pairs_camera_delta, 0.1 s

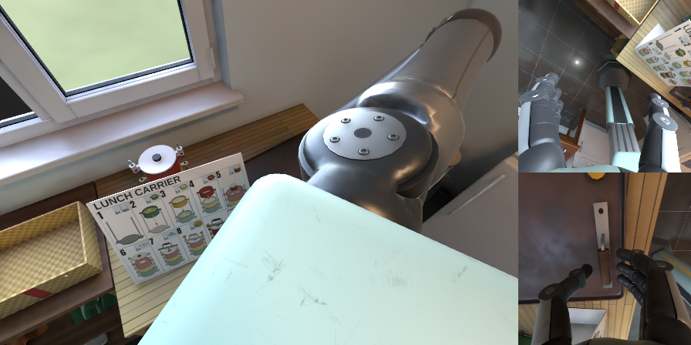R 170 92 861, 0 58 82, 54 68 -49, 36, tips 0 -28 145, 23 26 146, 0 26 146, -23 26 146. L -435 186 212, 0 59 81, 50 -70 51, 126, tips 0 76 145, 23 -74 147, 0 -74 147, -23 -74 147. Base. Head -60 54. Camera 1598, 0 -58 -81

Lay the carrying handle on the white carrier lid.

R: position x=+0 y=+0 z=+1 rotation rx=-0.1 ry=-0.3 rz=-0.4 grip=-9 thumb thumb_x=+0 thumb_y=+5 thumb_z=+0 index index_x=+0 index_y=-5 index_z=+0 middle middle_x=+0 middle_y=-5 middle_z=+0 ring ring_x=+0 ring_y=-5 ring_z=+0 | L: position x=+0 y=+0 z=+0 | base forward=+0 left=+0 turn_left=+0.0
